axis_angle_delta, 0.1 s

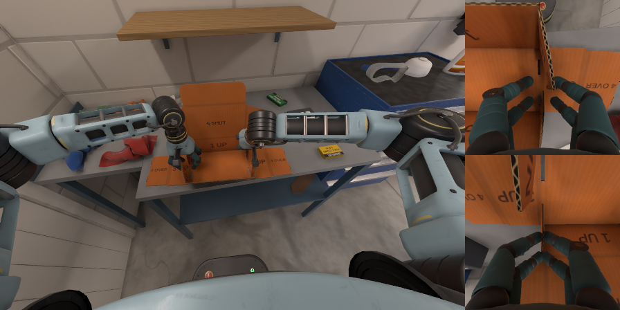R 516 -106 76, 55 0 -84, 0 100 0, 0, tips 18 -6 130, 19 6 131, -19 5 130, -19 -5 130. L 469 121 44, 0 0 -100, 1 100 0, 28, tips 19 23 130, 19 -21 130, -19 -22 130, -19 21 131. Base. Head -6 52. Camera 128 -8 512, 61 -6 -79, -10 -99 0

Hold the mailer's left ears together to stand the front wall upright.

right position: 0.0 0.0 -0.3; rotation: -0.19 0.98 0.04 0.4; thumb: 0.0 2.1 -1.2; index: -0.1 -3.6 -2.7; middle: 0.0 -3.0 -2.3; ring: 0.0 3.1 -2.4
left position: 0.0 -0.1 -0.7; rotation: -0.58 -0.81 -0.03 0.1; gripper: 3.0; thumb: 0.0 0.1 0.1; index: 0.0 -0.2 0.0; middle: 0.0 -0.1 0.1; ring: 0.0 0.2 0.0
head: 0.1 -0.1
